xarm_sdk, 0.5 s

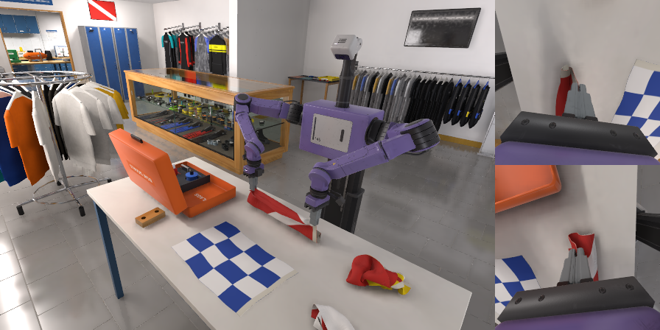R 409 -221 109, 0 0 -100, -100 8 0, 3. L 446 153 119, 1 0 -100, 100 -9 1, 2. Base. Camera 1297 604 776, -65 -64 -41, -71 71 2
right.set_servo_cartesian([409.5, -220.9, 108.6, -180.0, 0.3, -94.9])
right.set_gripper_position(28)
left.set_servo_cartesian([445.8, 153.3, 119.3, 179.6, 0.1, 84.7])
left.set_gripper_position(22)
base.move(0.0, 0.0, 0.0)

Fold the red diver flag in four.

right.set_servo_cartesian([424.4, -221.1, 203.8, -180.0, 0.3, -92.4])
right.set_gripper_position(0)
left.set_servo_cartesian([440.6, 156.3, 217.6, 179.8, 0.3, 87.6])
left.set_gripper_position(0)
